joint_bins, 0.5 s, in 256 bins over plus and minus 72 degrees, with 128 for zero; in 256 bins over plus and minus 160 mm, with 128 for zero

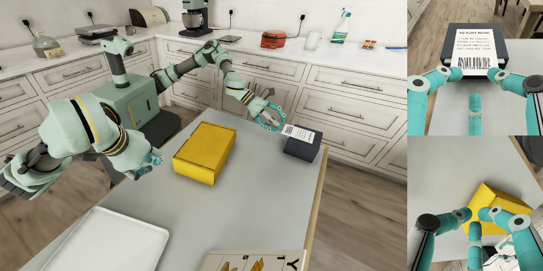R joints 118 56 -77 75 -118 152 64, 450 -334 177, -1 47 -89, -2 88 47, 10, tips 0 -13 147, 11 6 146, -11 7 146. L joints 125 22 -127 89 -135 48 13, 736 112 98, 87 -11 -48, 13 -89 44, 38, tips 0 27 147, 23 -14 147, -23 -14 147. Torso joints 75. Base. Camera 726 -570 555, -34 69 -64, 90 44 -1

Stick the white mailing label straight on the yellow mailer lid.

128 128 128 128 128 128 128 19 128 128 128 128 128 128 128 128 128 124 125 129 118 133 124 123 39 128 122 127 122 131 127 133 132 127 128 128 128 128
